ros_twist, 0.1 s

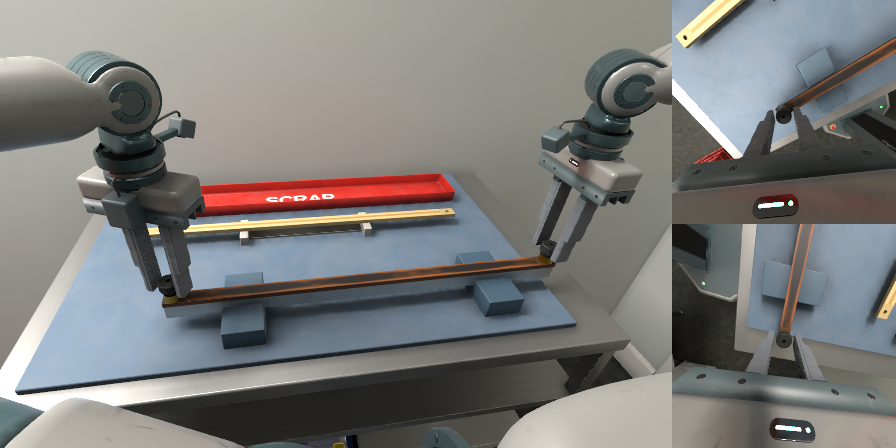R 499 -182 97, 0 0 -100, 99 14 0, 35. L 443 407 96, 0 0 -100, -31 -95 0, 35. Base. Camera 35 223 479, 81 -9 -58, -8 -100 3

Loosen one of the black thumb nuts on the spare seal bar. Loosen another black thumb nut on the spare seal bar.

right_twist: {linear: {x: 0.002, y: -0.003, z: 0.005}, angular: {x: -0.01, y: 0.00, z: 0.10}}
right_gripper: {position: 0.000}
left_twist: {linear: {x: 0.000, y: 0.000, z: 0.000}, angular: {x: 0.00, y: 0.00, z: 0.00}}
left_gripper: {position: 0.000}
cmd_vel: {linear: {x: 0.000, y: 0.000}, angular: {z: 0.00}}
